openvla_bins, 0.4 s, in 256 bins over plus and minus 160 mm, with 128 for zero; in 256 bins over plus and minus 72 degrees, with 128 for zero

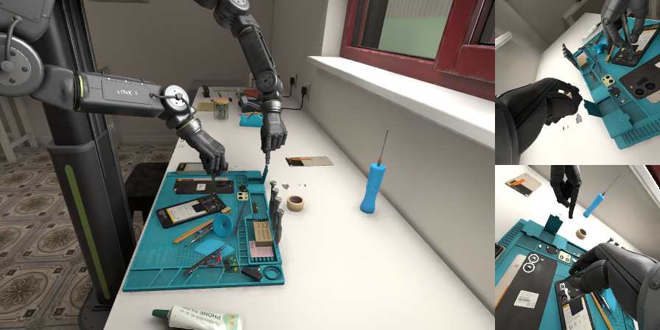R -92 17 729, -5 87 50, 97 16 -19, 3, tips 12 32 104, 20 47 106, 5 48 105, -8 34 52, -18 34 47. L 58 -34 816, -8 89 45, -19 -46 87, 0, tips 28 -65 79, 24 -89 104, 5 -33 54, -8 -32 49, -18 -31 46. Base. Camera 1180, 2 -89 -45

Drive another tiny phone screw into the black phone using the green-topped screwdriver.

128 128 128 129 92 110 0 128 128 128 128 128 128 128 128 128 128 128 128 128 128 128 128 128 128 128 128 128 0 128 128 128 128 128 128 128 128 128 128 128 128 128 128 128 128 128 128
